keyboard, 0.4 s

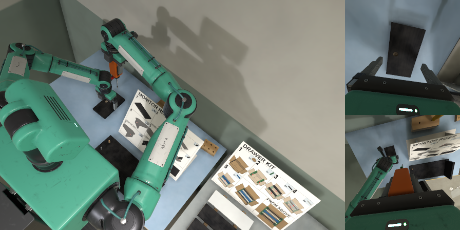R -116 925 736, 0 100 -1, 76 0 -65, 42. L -189 1322 804, 1 100 -1, 81 -1 -59, 110. Base. Camera 1378, 12 86 49, 99 -14 0

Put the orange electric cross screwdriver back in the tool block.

R> d77 f19 w45 x10
